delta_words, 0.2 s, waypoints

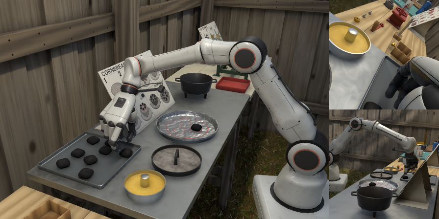R -140 593 965, -1 100 0, -43 0 -90, 29, tips 23 31 156, 23 102 158, 9 62 105, -14 57 93, -31 57 82. Base. Camera 638, 1 42 91, 100 -2 0

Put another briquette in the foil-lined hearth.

R right 0 open 1t499500500i500500500m500500501r500500501l500500502 B500499500
